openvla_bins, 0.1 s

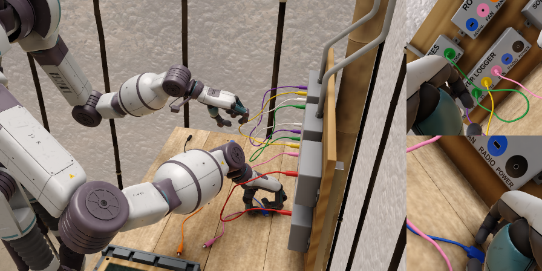R 193 239 1273, 9 90 43, 98 -15 11, 14, tips 24 34 134, 26 83 135, 8 54 93. L 114 -40 1404, 49 66 57, -84 18 51, 14, tips 24 -34 133, 26 -83 135, 9 -54 93. Base. Camera 872, 0 -85 -52

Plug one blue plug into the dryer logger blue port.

128 126 126 128 128 128 30 128 128 128 128 128 128 128 128 128 128 128 128 128 128 128 31 128 128 128 128 128 128 128 128 128 128 128 128
